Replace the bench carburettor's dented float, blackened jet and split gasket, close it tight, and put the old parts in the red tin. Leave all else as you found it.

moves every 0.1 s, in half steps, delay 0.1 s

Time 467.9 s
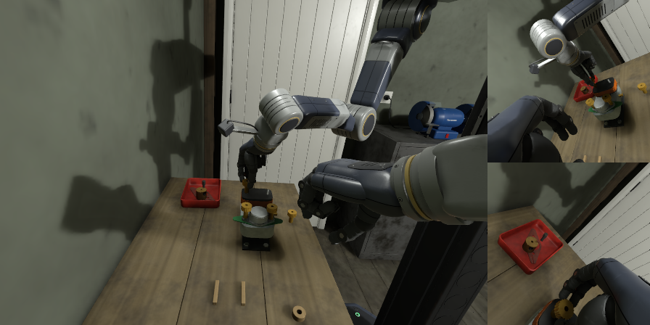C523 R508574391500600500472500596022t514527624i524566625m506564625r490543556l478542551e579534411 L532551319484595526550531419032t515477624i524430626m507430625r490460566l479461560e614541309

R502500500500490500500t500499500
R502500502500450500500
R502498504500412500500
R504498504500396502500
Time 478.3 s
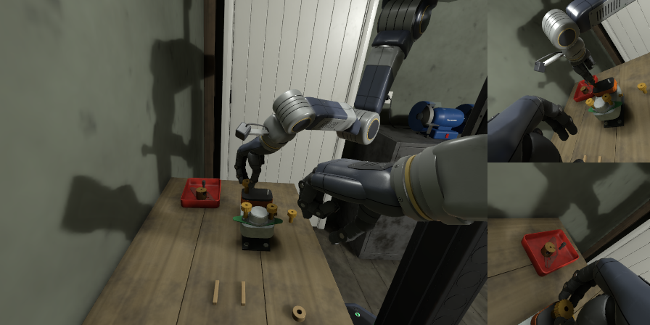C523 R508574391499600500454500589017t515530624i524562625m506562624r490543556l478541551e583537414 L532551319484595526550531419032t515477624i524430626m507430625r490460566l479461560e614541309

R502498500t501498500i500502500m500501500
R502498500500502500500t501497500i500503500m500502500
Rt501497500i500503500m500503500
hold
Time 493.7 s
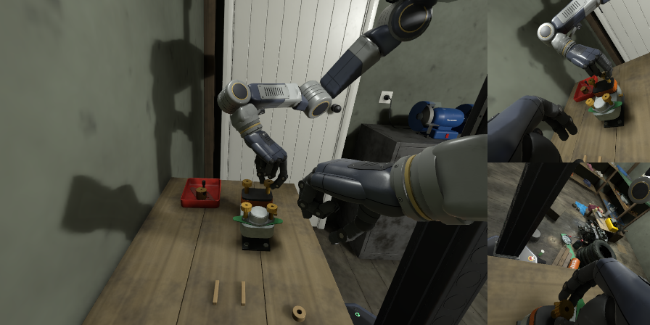C523 R522574391500600500581500441018t515530624i524562625m507563626r490543556l478542551e559526445 L532551319484595526550531419032t515477624i524430626m507430625r490460566l479461560e614541309

R502500502500610500500t501512497i499496499m499493497
R502500502500610500500t502514497i499495499m499492497
R504500500500610500500t502515495i499494498m500491496
R504500500500608500500t502516495
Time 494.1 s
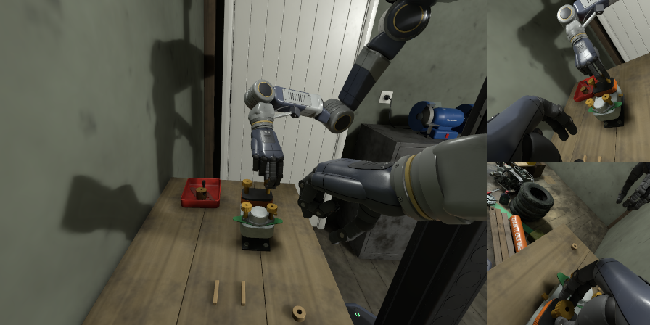C523 R523574391500600500511500401017t514530624i524562625m506563626r490543556l478542551e581538448 L532551319484595526550531419032t515477624i524430626m507430625r490460566l479461560e614541309

R502500500500608500500
R502500500500606500500t503516495
R504500500500604500500
R502500500500598500500
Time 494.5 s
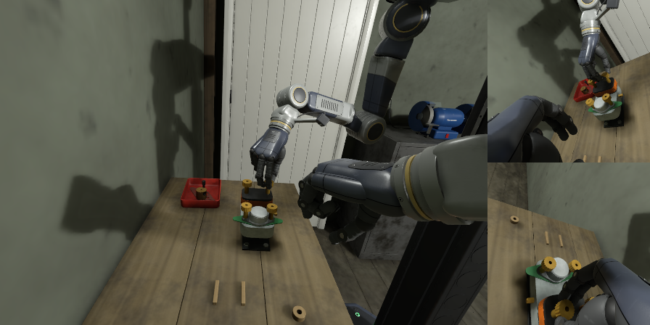C523 R523574391500600500435500424017t515530624i524562625m506563625r490543556l478542551e604544440 L532551319484595526550531419032t515477624i524430626m507430625r490460566l479461560e614541309

R502500500500592500500
R502500498502588500500
R502500498502586500500
R502500498500588500500
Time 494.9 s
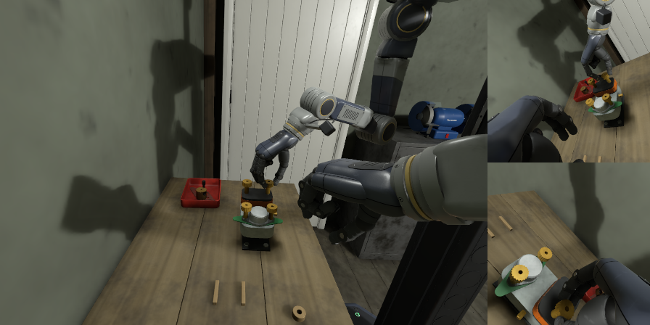C523 R523574391501600500402501483017t515530624i524562625m506563625r490543556l478542551e611544438 L532551319484595526550531419032t515477624i524430626m507430625r490460566l479461560e614541309

R502500500500592500500e411494513
R502500500500596500500
R500500500502578500500t501508498i499497499m500495498
R500498500502540500500t501500500i500499500m500499500
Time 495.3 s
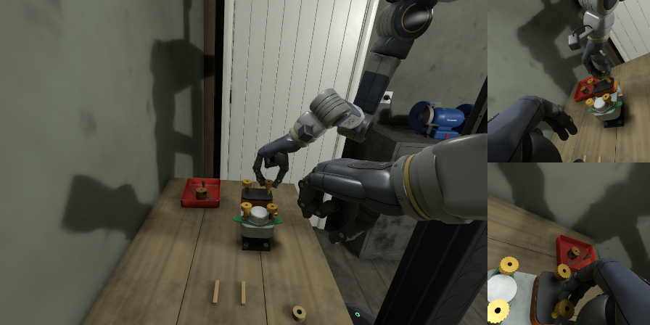C523 R522574391499600499413500548017t515530624i524562625m506563625r490543556l478542551e595543440 L532551319484595526550531419032t515477624i524430626m507430625r490460566l479461560e614541309

R502498500502514498500t500499500i500502500m500501500
Rt501498500i500503500m500503500
Rt501497500i500504500m500504500
Ri500503500
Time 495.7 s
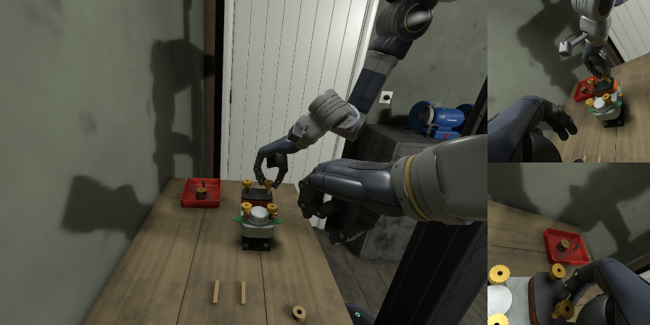C523 R522574391500600500419500558022t515528624i524565625m506566626r490543556l478542551e589542438 L532551319484595526550531419032t515477624i524430626m507430625r490460566l479461560e614541309

hold
R502500504500476500500i500502500m500501500r500498504l500498504
R502502504500434498500t500499500r500499504l500499503
R504500504500408498500r500498507l501498506
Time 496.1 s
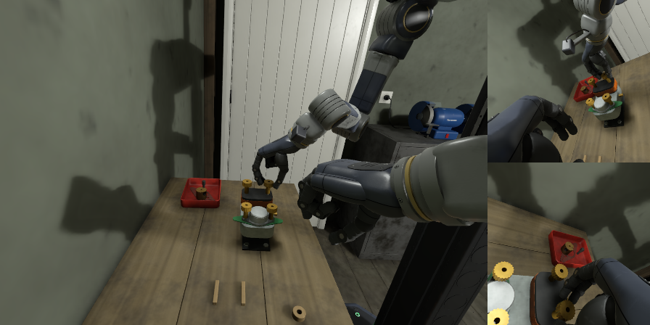C523 R522574391501600500411500546027t515526624i524568625m506568626r490542558l478540553e591542439 L532551319484595526550531419032t515477624i524430626m507430625r490460566l479461560e614541309

R504498504498406502500i499501500r500500504
R502498504498410502500r500500504l500500503
R500498502500412502500r500500502l500500502
R498498502500414502500r500500502
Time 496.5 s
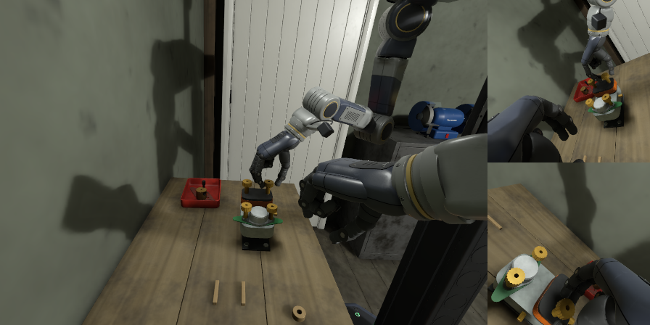C523 R523574391501600500402501479028t515525624i524569625m506569626r490541563l478540558e610544439 L532551319484595526550531419032t515477624i524430626m507430625r490460566l479461560e614541309

R500498502500410502500
R502500502500402502500r500499501l501500501
R502500502500396500500r500499501
R502498502500392500500
